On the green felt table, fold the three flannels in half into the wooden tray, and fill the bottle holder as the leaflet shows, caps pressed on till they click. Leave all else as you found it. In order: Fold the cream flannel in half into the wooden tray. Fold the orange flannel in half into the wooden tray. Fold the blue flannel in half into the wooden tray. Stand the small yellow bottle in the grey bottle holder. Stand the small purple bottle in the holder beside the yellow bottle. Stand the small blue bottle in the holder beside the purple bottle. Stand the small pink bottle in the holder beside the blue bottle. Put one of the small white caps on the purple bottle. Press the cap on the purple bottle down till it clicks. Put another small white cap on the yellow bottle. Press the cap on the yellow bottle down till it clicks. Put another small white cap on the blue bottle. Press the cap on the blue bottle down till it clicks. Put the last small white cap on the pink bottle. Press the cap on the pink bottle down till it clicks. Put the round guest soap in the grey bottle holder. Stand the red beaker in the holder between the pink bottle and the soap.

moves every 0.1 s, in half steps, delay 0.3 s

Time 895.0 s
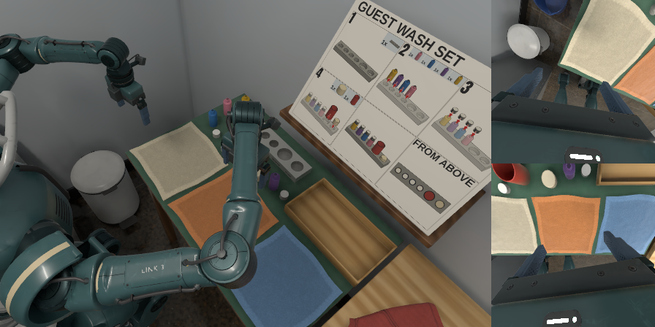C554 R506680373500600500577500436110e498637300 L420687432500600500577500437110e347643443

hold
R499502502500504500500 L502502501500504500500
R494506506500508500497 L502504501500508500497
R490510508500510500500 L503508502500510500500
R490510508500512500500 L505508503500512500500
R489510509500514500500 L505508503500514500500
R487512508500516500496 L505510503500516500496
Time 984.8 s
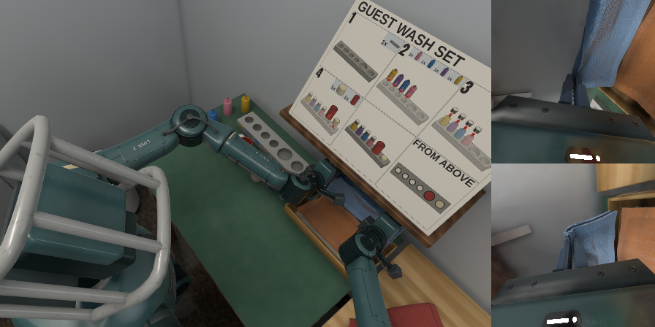C554 R606694346571545555464589472006e556651244 L575695386570546555464589472004e471651389

hold
hold
hold
hold
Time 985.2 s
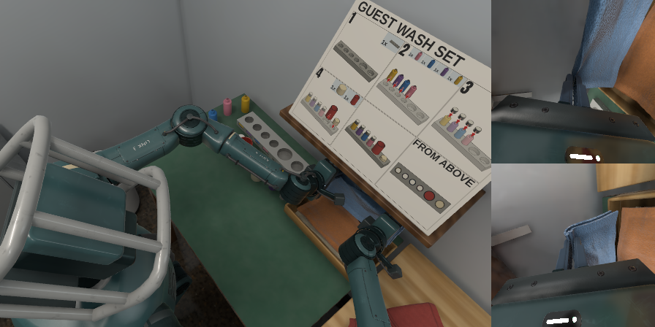C554 R606694346571545555464589472006e556651244 L575695386570546555464589472004e471651389

hold
hold
hold
R506504506 L504500505
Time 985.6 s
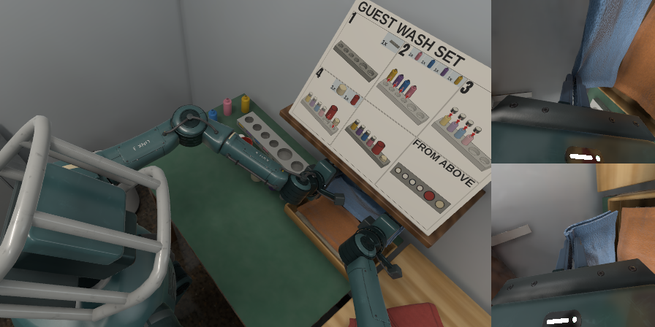C554 R606694346571545555464589472006e556651244 L575695386570546555464589472004e471651389

R509508511 L508502510
R508510513 L509504511501500498500
R508508510 L509502511
R506508509 L506502509
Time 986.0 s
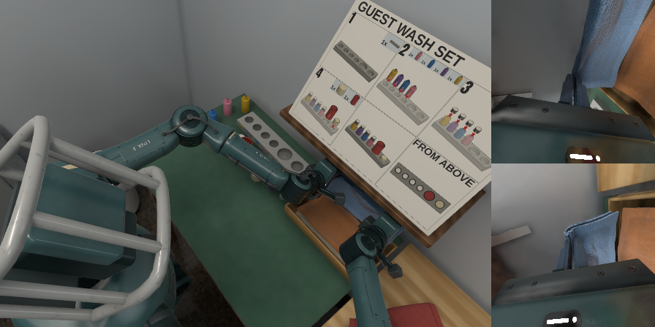C554 R607695347571545554464589472006e556652246 L576695387570546555464589472004e471652388

R506510506 L504504508
R502512504 L502506504
R499512502 L500508500502502501500
R493512496499500502500 L493510496499502502500
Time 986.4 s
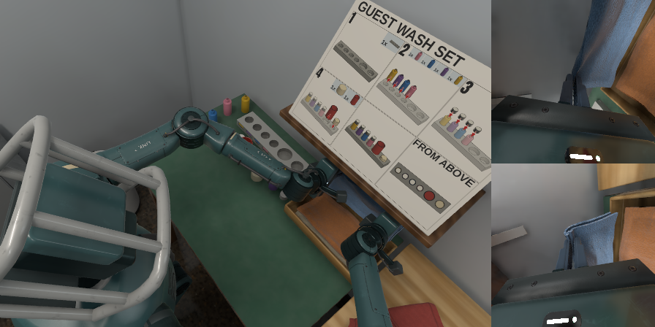C554 R608697349571545554464589472006e556653248 L577696389570545555464589472004e472653388

R489512491498500503500 L488512492498500503500
R483514486497500505500 L483514489497500505500
R479516484494500506500 L481514485497500505500
R479516484494502506500 L479516484496500507500
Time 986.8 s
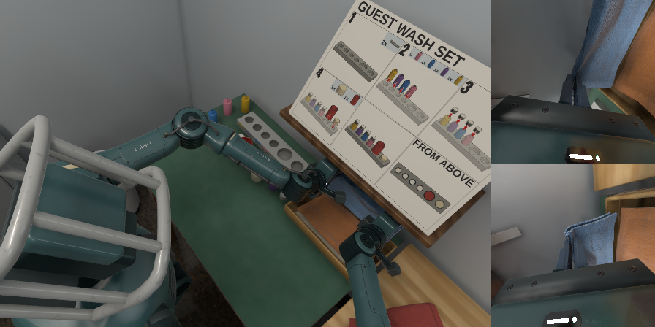C554 R607699349570546554463589472006e556654248 L576698389570546554463589472004e472653388

R481516485496500507500 L479518484494500508500
R479518484494500508500 L478518486494500508500
R479518484493500507500 L479520484494500508500
R479518484492500509500 L479520484492498509500
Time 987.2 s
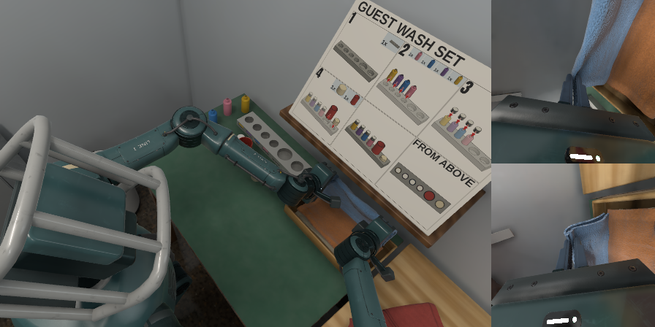C554 R603702346568551552460586469006e556654246 L572701385568551552459586469004e471654390

R481520482493500510500e499490494 L479522484492500509500e499494502
R479520484493500510500 L479522484492500512500e495496504
R479522484492500512500 L479522484492500512500e499502502
R481522485491500511500 L480524487492500512500
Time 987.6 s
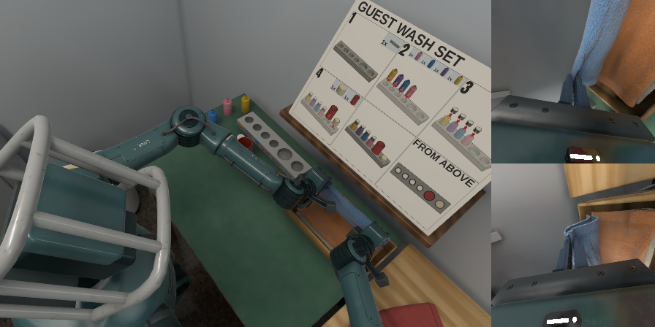C554 R598707342564559549454581464006e556653243 L567706381564559549453581464004e470654391

R482520488491500511500 L482522488492500509500
R482518488492500512500 L483520486491500511500
R484516487493500510500 L484518487492500512500
R486516488492500509500 L486518488492500512500
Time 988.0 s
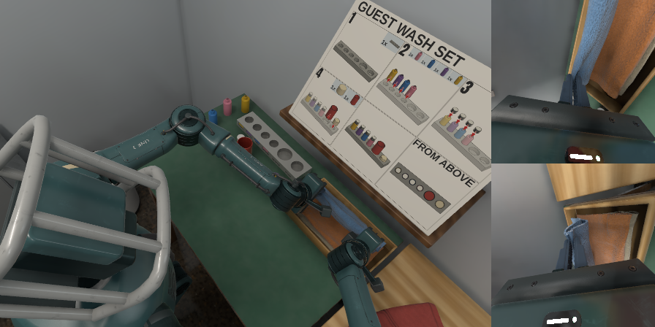C554 R594712338559567545447574459006e556652242 L563711378559566546447575460004e469655392

R488516489491500511500 L487518491491500511500
R488514492492500512500 L488516492493500510500
R488514492493500510500 L488514492493500510500
R491512492492500509500 L489514491493500510500
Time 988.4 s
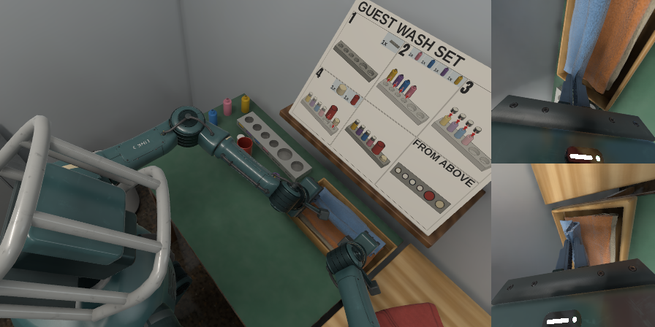C554 R591715336554574541442568455006e556651242 L560715376554574541441568455004e469656392

R491510492492500509500 L490512493492500509500
R492510494494500508500 L492510494493500507500
R492510494494500508500 L492510494494500508500
R492508494493500507500 L493508496494500508500
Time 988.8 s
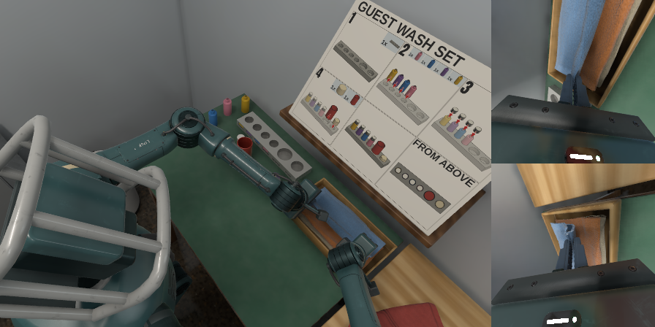C554 R589717334549579538438562452006e556651243 L558717374549579538437562452004e469657392

R494506494494500506500 L494508494494500508500
R494506494496500507500 L493506496496500507500
R496506495496502507500 L494506494496500507500
R495504497496502507500 L495504497494500506500
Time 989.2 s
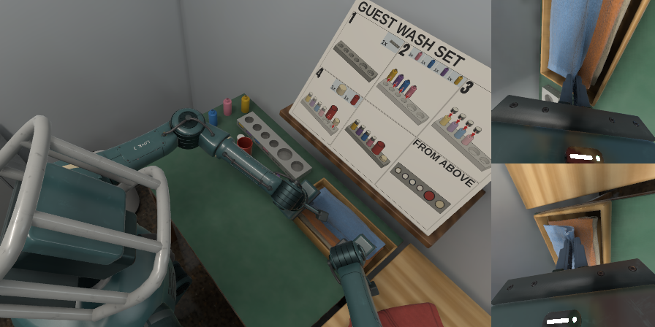C554 R587719333544583534434555449006e556650244 L556720373544583534434555449004e469658392

R495504497497500505500 L495504497494500506500
R495504497497500505500 L496504499497500505500
R498504496497500505500 L497504498497500505500
R497502498495500504500 L497504498497500505500
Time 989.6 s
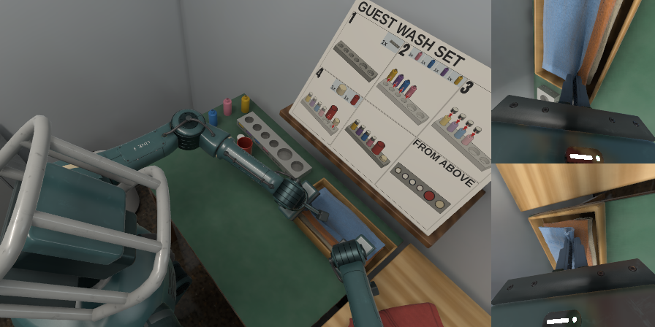C554 R586721332541586531432551448006e556650244 L555720372541586531432551448004e469658392

R497502498 L497504498
R497502498498500503500 L497502498498500503500
R498504496498500503500 L497502498497500505500
R498502499498500503500
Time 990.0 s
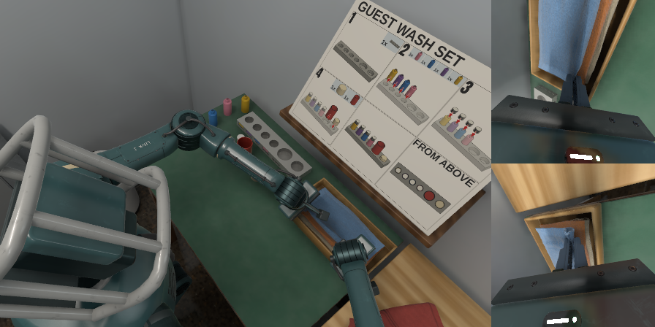C554 R585721332538588529430547446006e556650245 L554721372538588529430547447004e469659392

R500500500
hold
hold
L500500500500500500510
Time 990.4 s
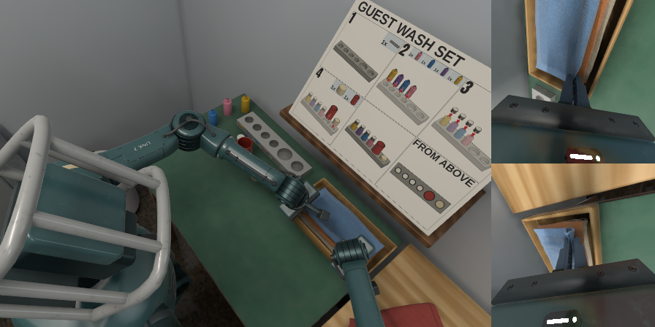C554 R584722331536589528429545446006e556650245 L554722371536589528429545446004e469659391

R500500500500500500505 L498500499500500500507
hold
R498498499499500502510 L501498498
L501498498499500502505
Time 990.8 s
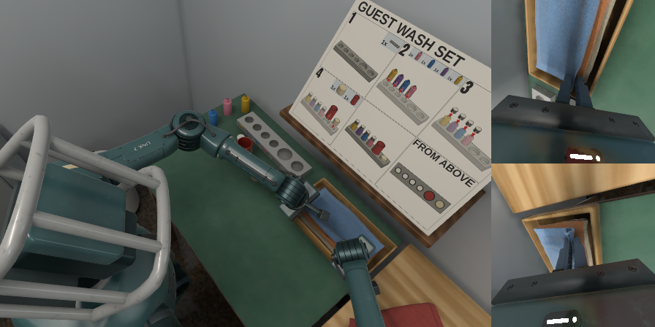C554 R585722331536589528429545446006e556650245 L554722371536589528429545446014e469659391

R500498500500498500506 L501498498499500502511
hold
R497498501499500502500 L498498499499500502503
R496492499 L497492498
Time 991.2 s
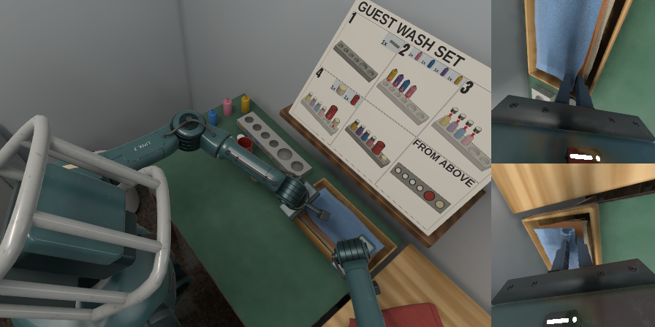C554 R584721331535589527429545446020e556650245 L554721371535589527429545446016e469659391

R497484498499500502503 L497486498
R496480495 L493482496499500502500
R493476493499500502503 L492480494499500502505
R488474492496500502500e499496494 L488476492496500502500e498480503
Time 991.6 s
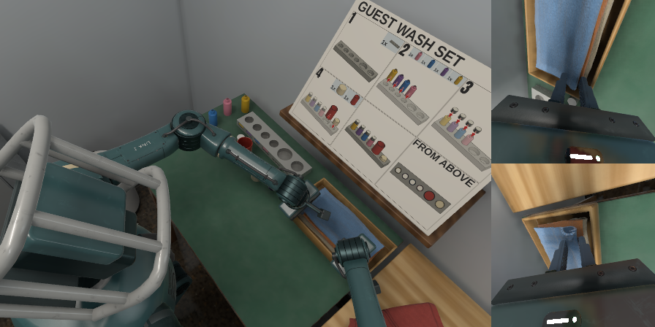C554 R584719331534590527429544445025e556649245 L553720370534590527429544445024e469658391

R486472488495500504505e496478495 L486476488495500504504
R480474487496500507500 L482474488496500507500
R477472487496500507504 L476474486496500507505
R470476487494500508500 L470476487494500508500
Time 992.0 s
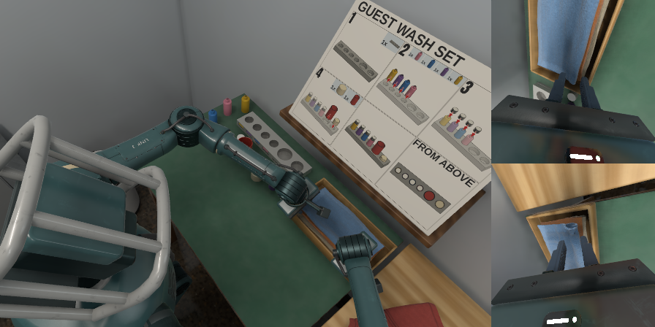C554 R581714329533591525428541444033e555646243 L551715369533591525428541444033e469654392

R466476487492500509504 L466478487493500510503
R463480487492500509500 L463480487494500508500
R463484487494500508500 L463486487494500508503
R467488488494500508500 L466488490494500508500
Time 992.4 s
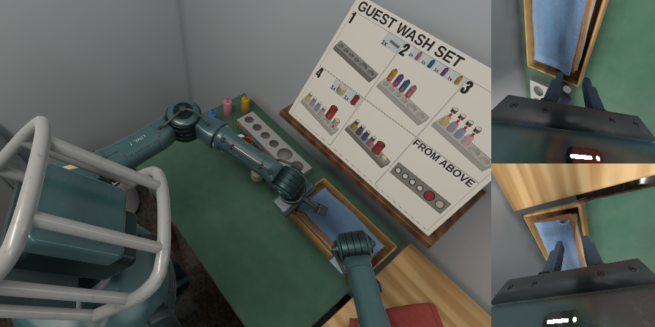C554 R576709327528593522426536443041e555643241 L546710366528594522426535443041e467652394

R471492490494500508504 L469490492494500508500
R474496492494500506500 L474494492496500507500
R478498493495500504500 L479496496497500505500
R488498497 L488498497
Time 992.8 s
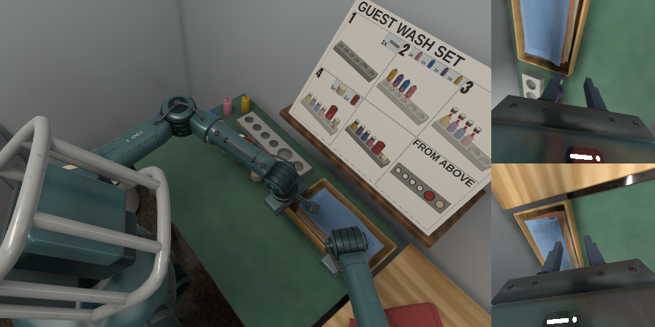C554 R569706324522596517424528441045e554641240 L538707364522596517424528442044e465650396

hold
hold
hold
R498500496500496500500 L494500506497494501500
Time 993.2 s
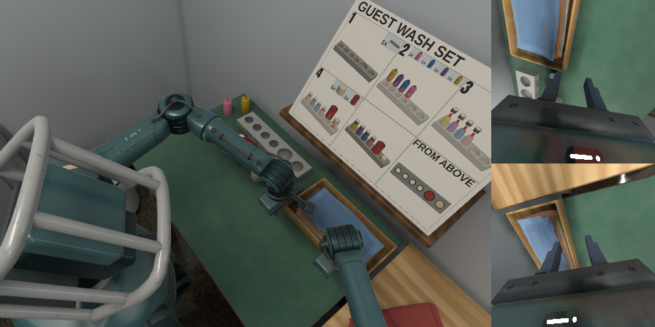C554 R565705323520597515424525440045e554641241 L534706362520597515423525441044e463650398

R496500492498490499500 L489498509497488501503
R492500490498486499500 L487498513497486501500
R493500488497486501503 L485498512497486501500
R492498487496486499500 L484498513497486501500e489490509
R490498486497484498500 L483498515497484501500e484492513
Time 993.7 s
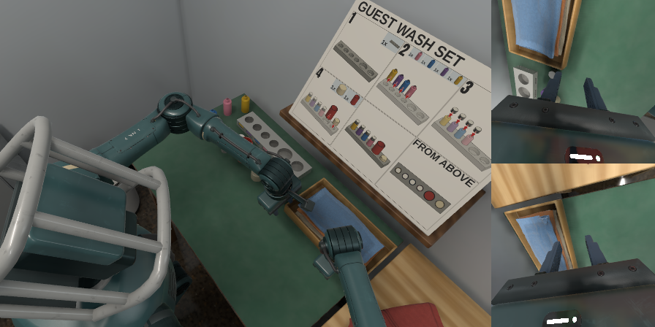C554 R564705322520597515426525438045e554641240 L533706364519597515426524438047e462650399

R491500484497482498500 L481498518497482501500
R489500483497480498500 L478498519497480501500
R488500482497478498500 L477496521496476499500
R487498479495476497503 L474496521494474501500
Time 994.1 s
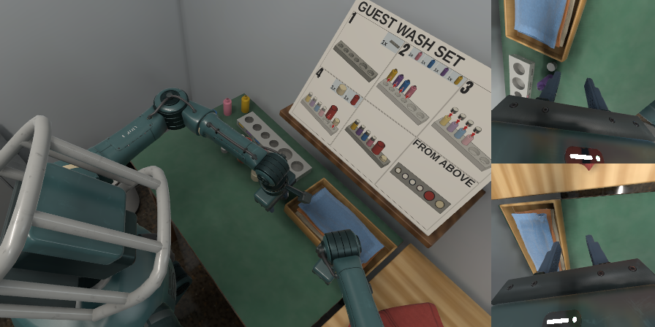C554 R562705319519597515435524428048e553641236 L529705367516597515434522428047e458649402

R487498477494474498500 L470496523494474501500
R485500476494472498504 L469496525494472501503
R483498475494470498500 L467496528494468501500
R483498475495468497500 L466496530494468501500
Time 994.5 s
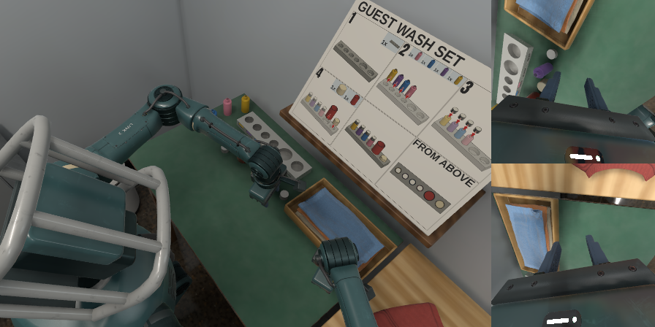C554 R560705315518597515447523418049e552641233 L524705371514598515446520418047e455649405

R482498473493466496500e491496474 L464496529494466501500
R483498472492466497503 L463494531494466501500
R481498471492466497500 L462494532494464501500e465492517
R481500471492466497500 L463496531494464501503
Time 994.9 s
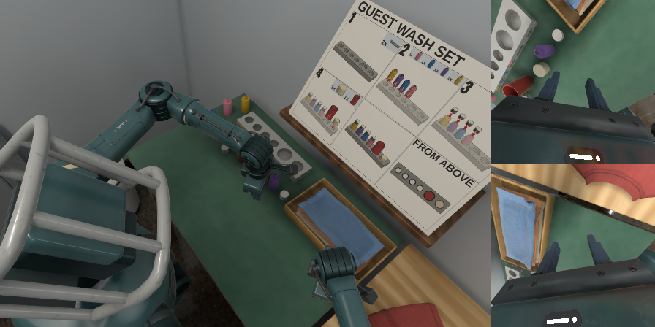C554 R556704309517597515470519407053e550642226 L516704378510599513470515406050e446650411

R481500471493466496500 L463496531493464503500
R481498471495466497504 L463494531492466502500
R483498472494466498500 L464494529493466500500
R483498475492468497500 L466496530494468501500
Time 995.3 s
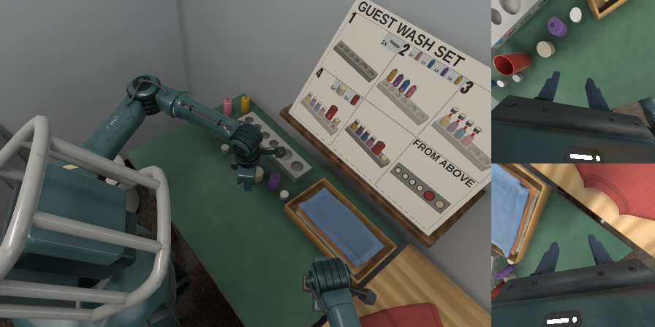C554 R552704303515598514496514401056e548643220 L508703384506599511496511401053e438649414

R483498475492468497500 L467496528494468501500
R485498476495470497500 L469496525494470501500
R487498477495474497500 L473496523496474502500
R487500479494476498504 L474496521496474502503
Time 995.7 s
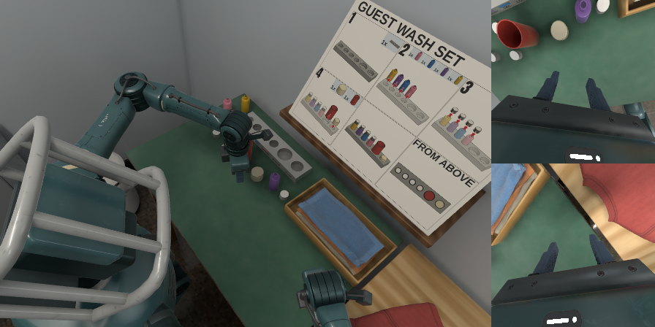C554 R548704297514598513522509403060e546645215 L500701391503600507521506402053e429650418

R488500482496478499500 L477496521496476499500
R488500482497480498500 L478496519496480499500
R489500483497482498500 L480498516496482502500
R493500486497482498500 L481498514496482502500
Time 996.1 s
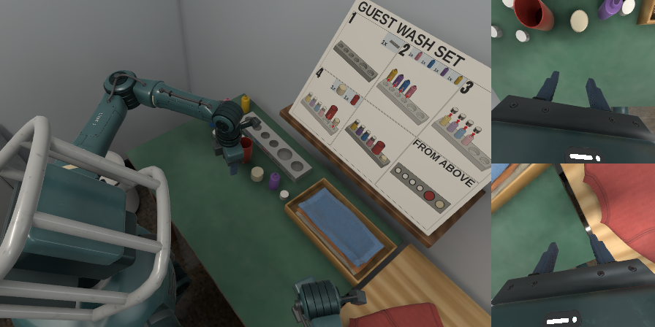C554 R545703292514598512541505409064e543647210 L494700396501600504541503409056e422651419

R492498487496484499500 L484498513497484501500
R492498487496486499500 L484498513498486499500
R493500488498488499500 L487498513497488501500
R495500489498490499500 L489498509499488502500e487496501
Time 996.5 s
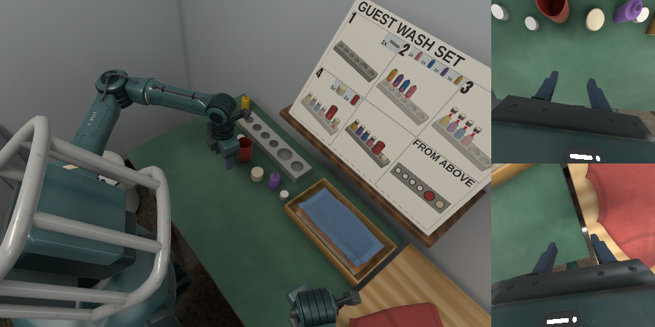C554 R543703288514598511553502415064e541648207 L490700399500600501553501416056e418651420

R496500495498492499500 L494500506500492500500e493492500
R498500499
hold
hold
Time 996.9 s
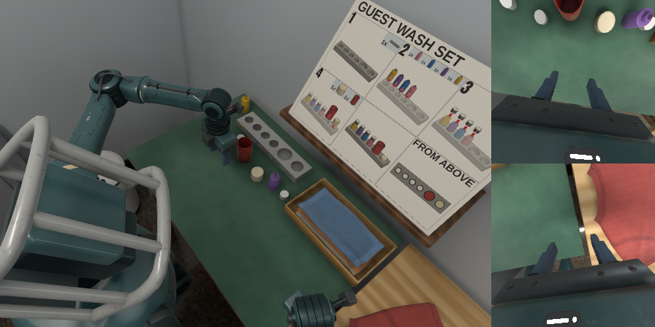C554 R542703286513599511560500420064e540649206 L487699401500600500560500420056e415651420

B501502500
B503506500
B507511500
B511517500
B514522500
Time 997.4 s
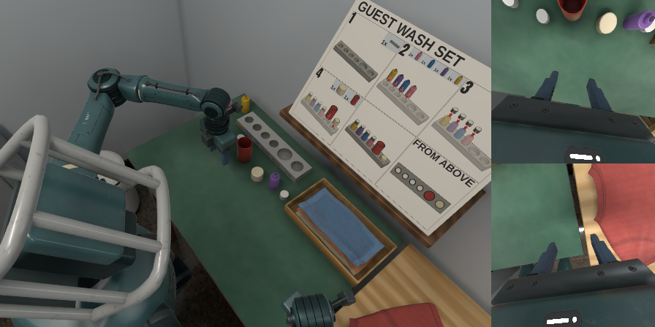C554 R541703287513599511561500421064e540649207 L487700402500600500561500421056e414650421

B517527500
B519530500
B521533500
B522535500
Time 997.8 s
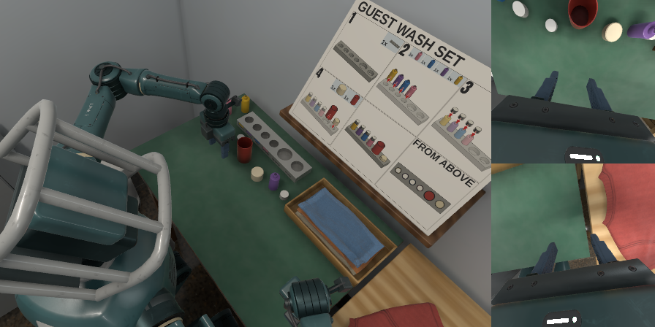C554 R540703296513599510561500421064e539649217 L486700412500600500561500421056e413650432

B523536500
B522535500
B521534500
B520532500
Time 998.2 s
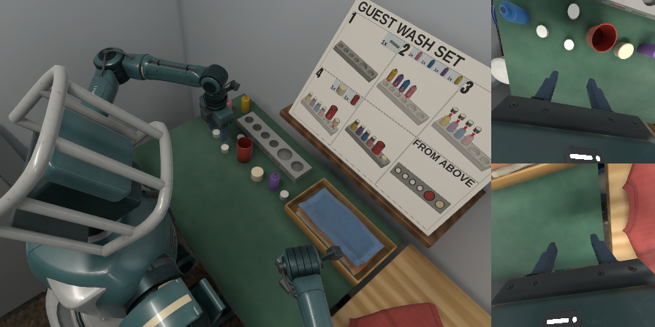C554 R539703313513599510561500421064e537649235 L484700429500600500561500421056e412650450

B518528500
B515524500
B512519500
B509514500
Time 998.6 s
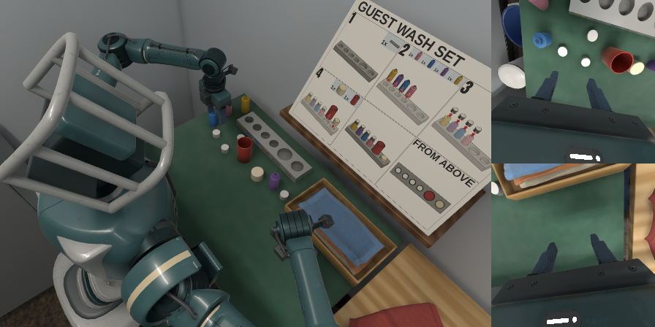C554 R537703331514599510561500421064e536649252 L482700446500600500561500421056e410650466

B506508500
hold
hold
hold
